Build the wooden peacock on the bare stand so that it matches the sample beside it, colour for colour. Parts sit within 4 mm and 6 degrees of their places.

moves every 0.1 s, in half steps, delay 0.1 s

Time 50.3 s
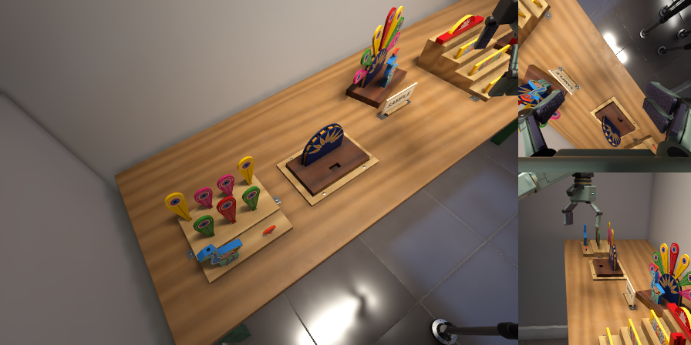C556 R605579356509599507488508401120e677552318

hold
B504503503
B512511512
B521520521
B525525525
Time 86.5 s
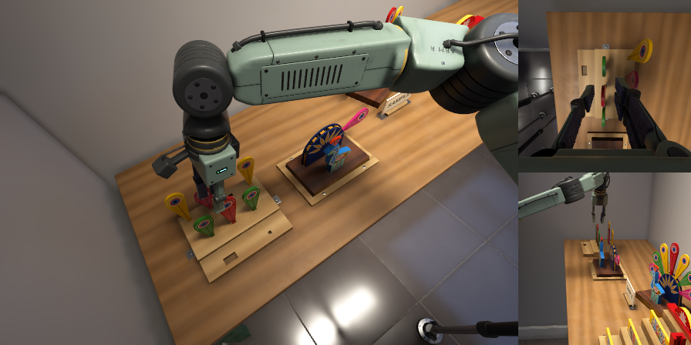C556 R466606306483598488446501584034e565555321

R463570482500500503493
R479560491500500503500
R489544494
R495528496
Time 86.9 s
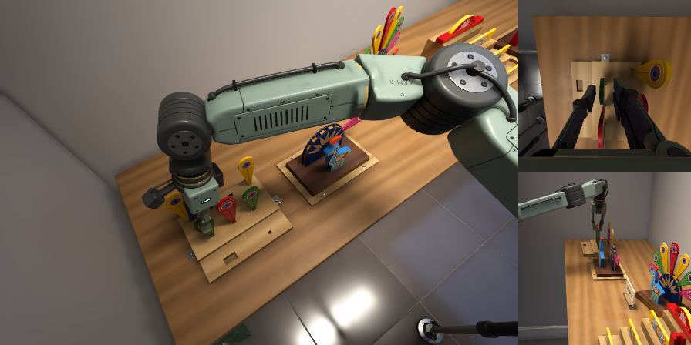C556 R460618303483598489446500584027e561560320

R500514500
hold
hold
R500500500
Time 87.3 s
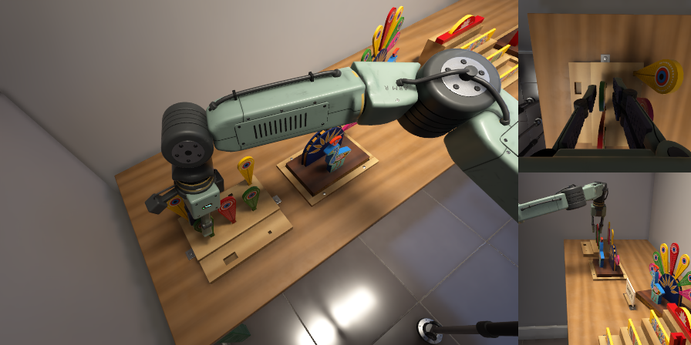C556 R460621302483598489446500584027e560562321

hold
R500500500500502500473
R499504502
R499506504
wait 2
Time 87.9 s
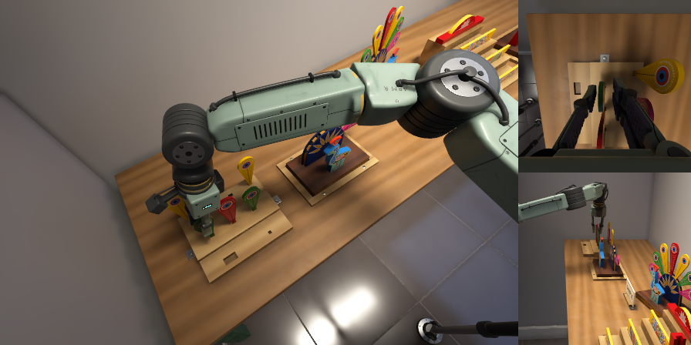C556 R460622303482598489447500585025e560563321

hold
hold
R500492500
R500480500
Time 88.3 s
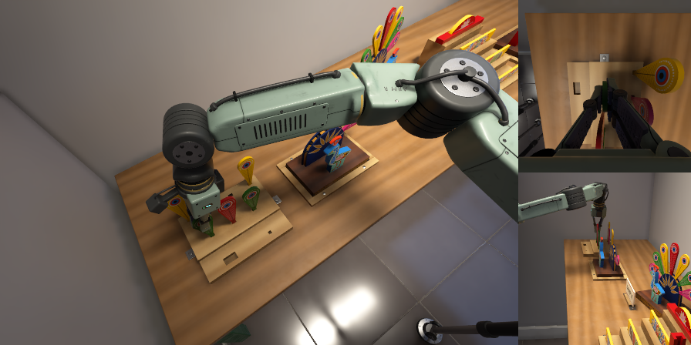C556 R460621303482598489447500585005e560562321

R500458500
R503442503e503470490
R513428516e514462493
R523418532499500502500e526464500
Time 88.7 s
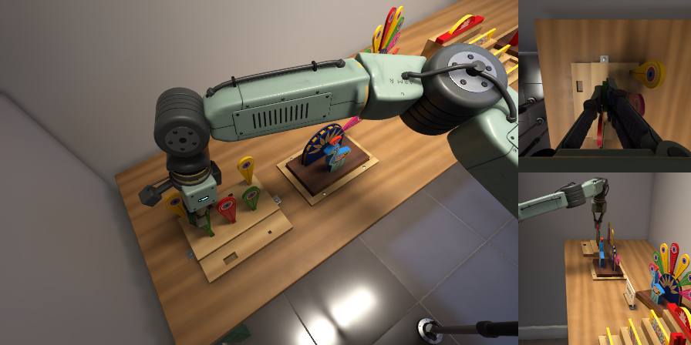C556 R460611303482598489447500585005e562556319

R536424548495500506500e544474516
R547432560494500511500e564482530
R557442566490500515500e582492539
R563454565487500518500e592504543
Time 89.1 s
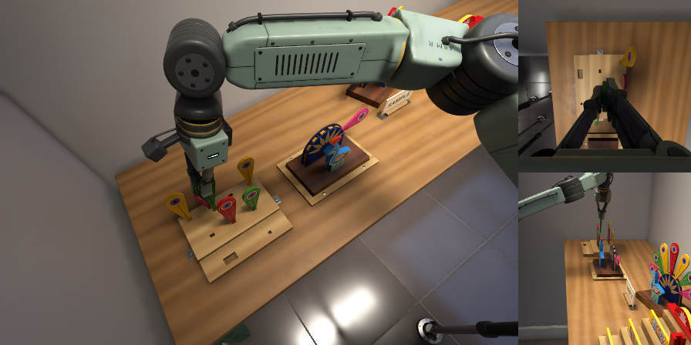C556 R469595315476596486447499585005e575552325

R568462569485500521500e600514542
R570468566485500521500e599524538
R573474566485500521500e598532532
R577478567484500523500e600536526
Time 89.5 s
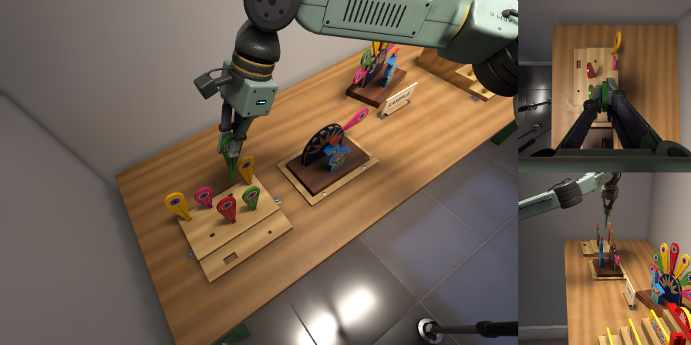C556 R484587330461589476447500585005e598557333

R580482564485498521500
R581486562486500523500
R582492560486500523500
R584498559485500521500e580558504
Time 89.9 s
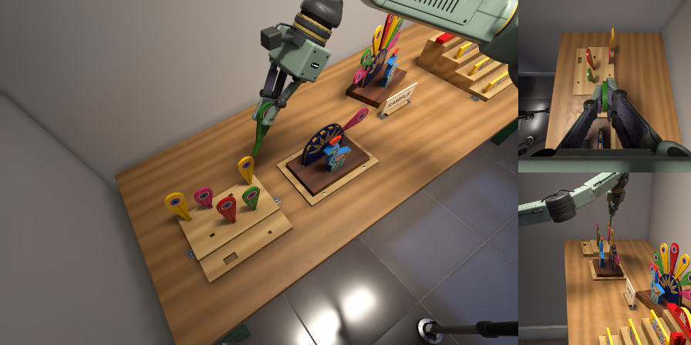C556 R502583344446577467448500585005e618568337

R586502559485498521500e574556499
R585504555485498521500e568560494
R589510553486500523500e565566491
R588516550486500520500e557564488
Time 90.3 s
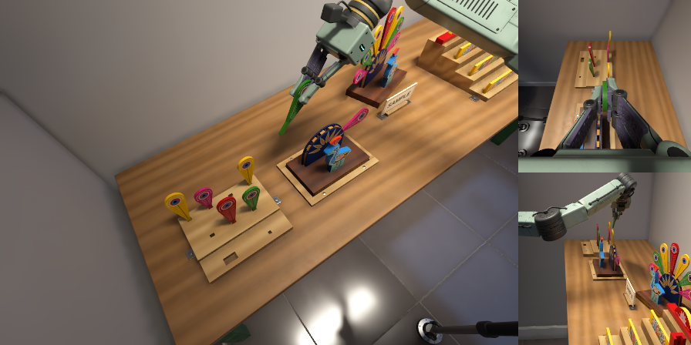C556 R521583356434563459447500585005e634581336

R588520550489500517500e550552487
R588526547491500514500e544544485
R588536544e534536487
R585544542499498502500e530526486
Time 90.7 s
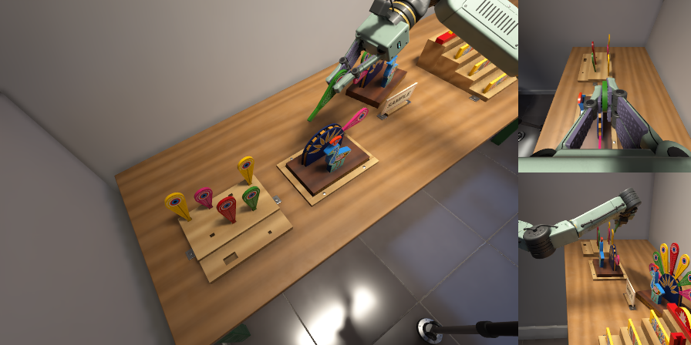C556 R542588367426550455448500585005e645592332

R574548536
R567550532
R549544522
R534536515
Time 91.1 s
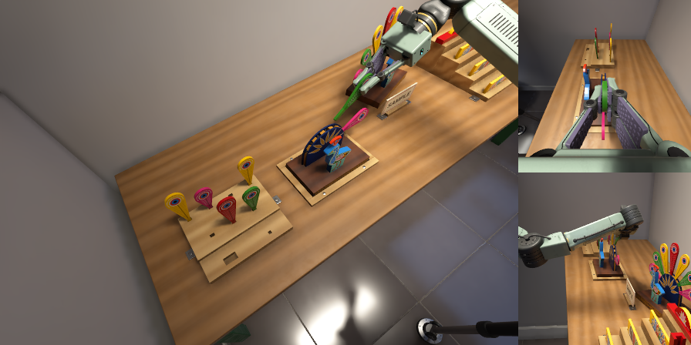C556 R558599375426550454447500585005e649597330

R519522508
R511514506
R506508502500500500500
hold
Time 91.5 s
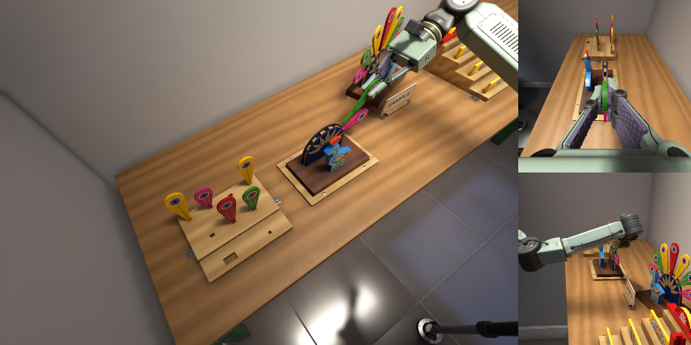C556 R562604376427550454447500585005e650599329

hold
hold
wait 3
R493502499
R487506497
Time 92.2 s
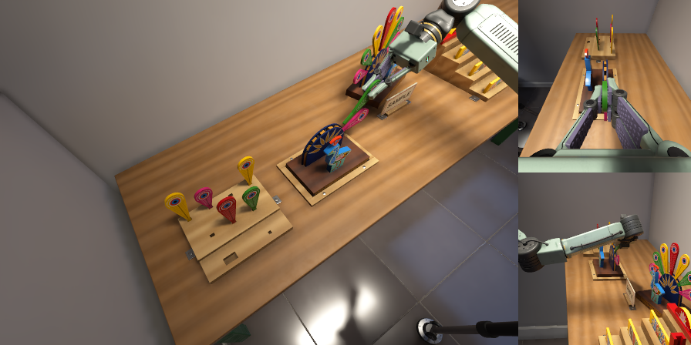C556 R561604376427550454447500585005e650599329

R488508495499500502500
R489510494
R488512493
R488514493
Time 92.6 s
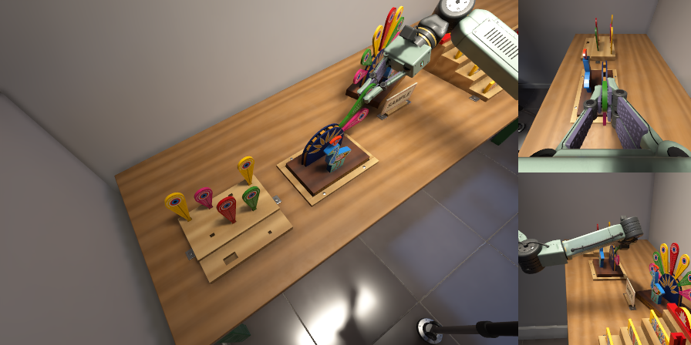C556 R559606375426549454447500585005e649601329

R486514491e503504497
R485516490
R486514491
R489512494
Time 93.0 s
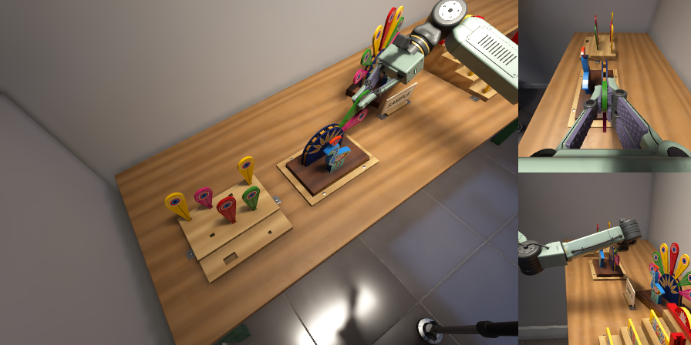C556 R555609373426549454447500585005e649603329

hold
hold
hold
R500500500500500500510
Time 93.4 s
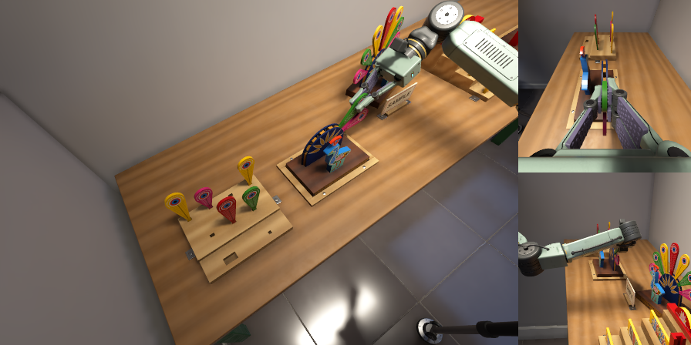C556 R555610373426549454447500585005e649603329

hold
hold
hold
R503498503500500500506
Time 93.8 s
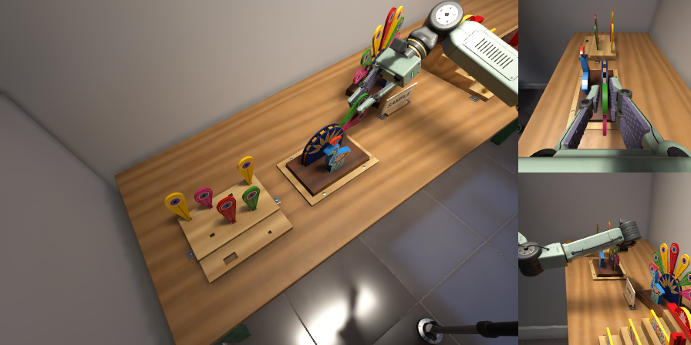C556 R555610373426549454447500585016e649603329

R509494508
R523484514
R536474522
R541468526501500498512
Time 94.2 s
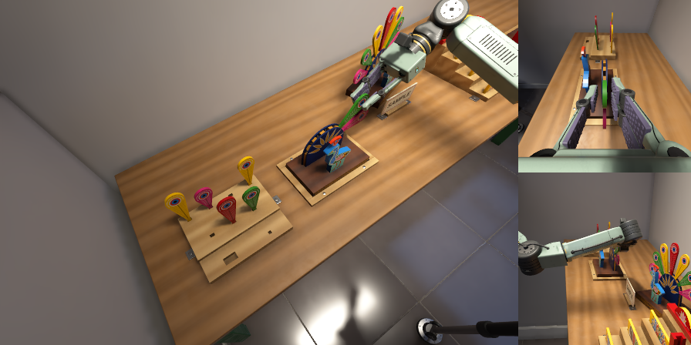C556 R560607376426549454447500585022e649601329

R535464524
R515462513500500500500
R490462497e496478505
R463466482e495476506
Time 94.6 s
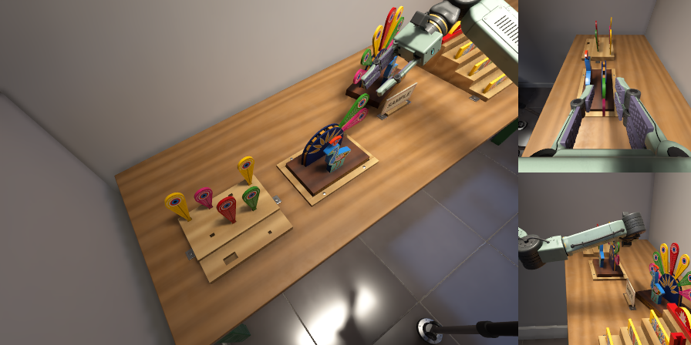C556 R564600379426550454447500585034e649597330

R437472469500500497500
R421482460502500494500
R412494456506500489500
R406504453510500485500
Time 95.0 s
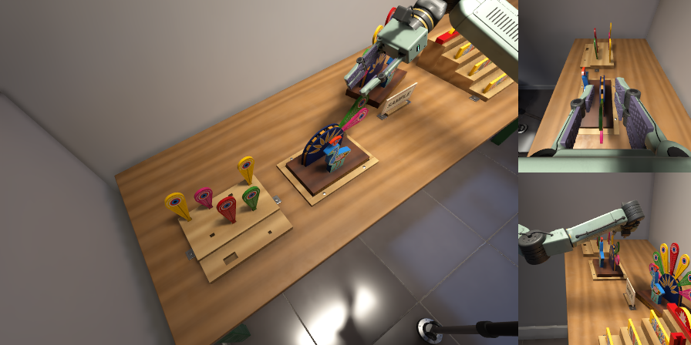C556 R547594370429554455447501585034e645592332

R403512451513500482500e463464516
R406516453514500480500
R408520455514500480500
R408526455513500482500
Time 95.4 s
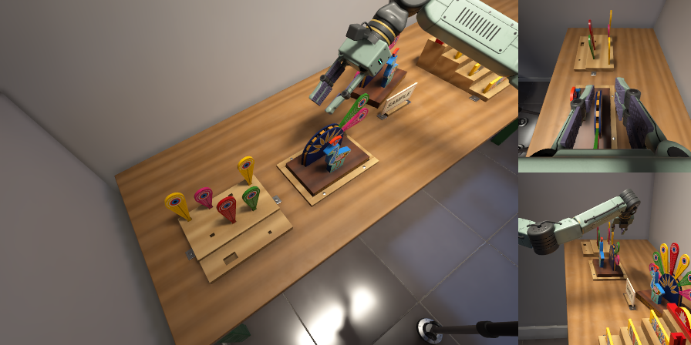C556 R526598360438568461446500584034e635585336

R408528455511502481500e437464513
R411526454513502482500e431460511
R411528454513500482500e424466507
R409530456509500486500e418474505
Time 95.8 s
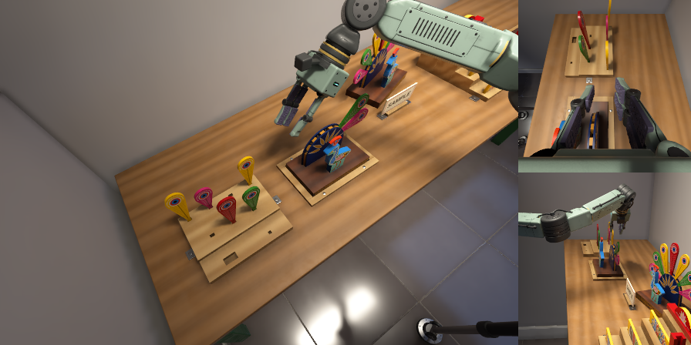C556 R505604350449580467447501585034e618577339

R409530456505500494500e426488501
R416532457503500497500
R425538462
R446538471502502501493
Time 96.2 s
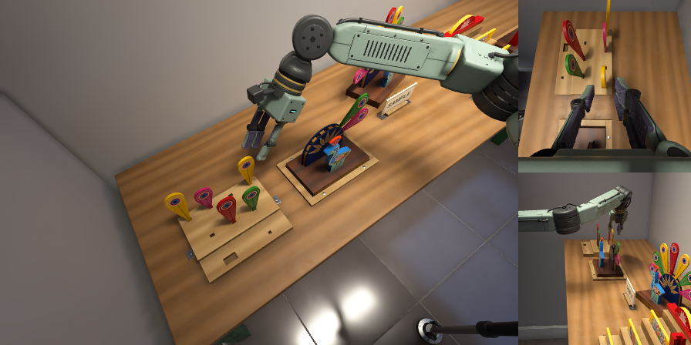C556 R487612340453583469446501584034e602576339

R467534483500502503500
R484524492
R491516495
R495508496
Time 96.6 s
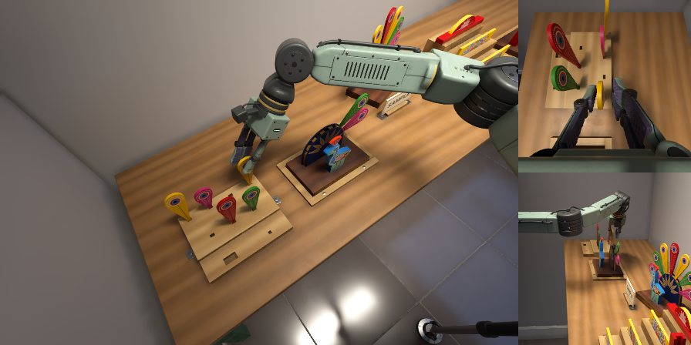C556 R482617337452582470447500585027e599580339

hold
hold
hold
R501502498500500500473
R501506498
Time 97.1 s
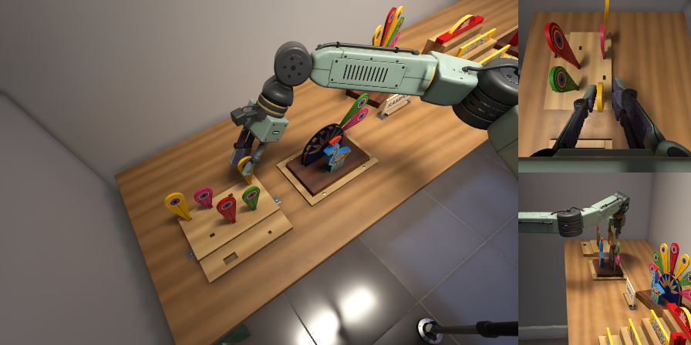C556 R481618337452582470447500585026e599580339

hold
R500502500
hold
hold
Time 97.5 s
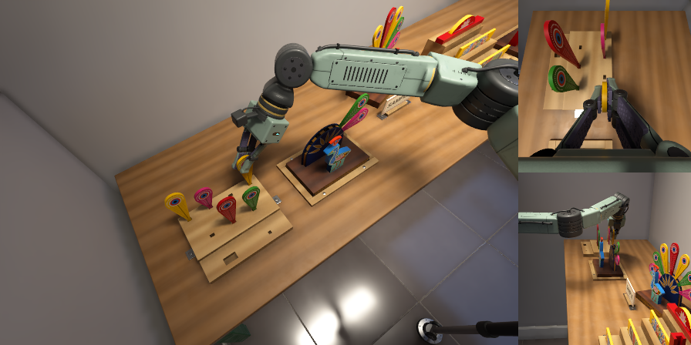C556 R482619337452582470447500585005e599580339

R498492499e498486499
R500480500
R503462500
R506450502
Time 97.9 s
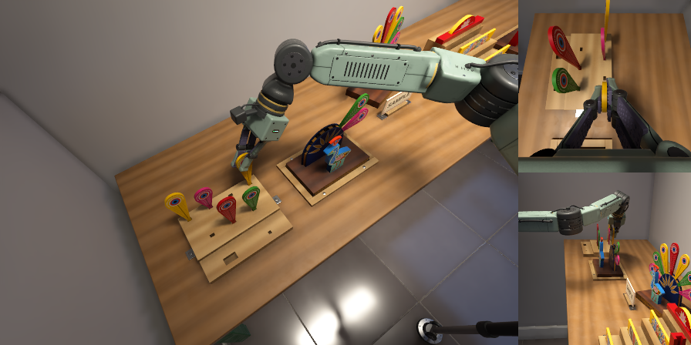C556 R482614337452582470447500585005e599577338

R519444511
R540444520497500503500
R563450531494500511500e564500504
R579456537490498515500e583516504
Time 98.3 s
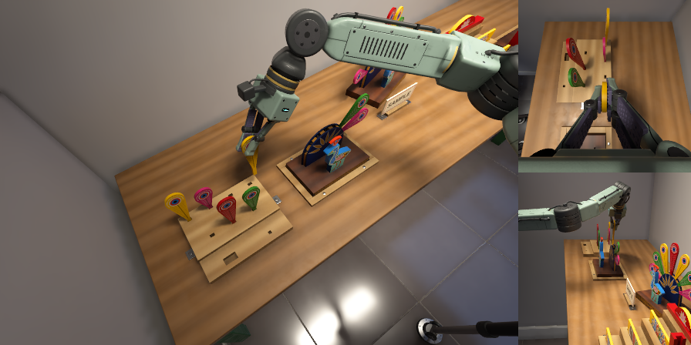C556 R490602341449580468447500585005e607574339

R586462540487498518500e588526500
R589464543486500520500
R591466544486500520500
R589466543487498518500
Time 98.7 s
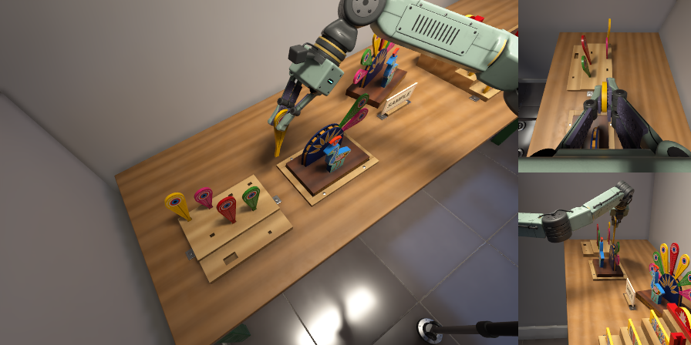C556 R509594350438568462447500585005e625581338

R594468544486498520500e566536487
R594470544486500520500
R592476545489500517500
R589484543493498512500
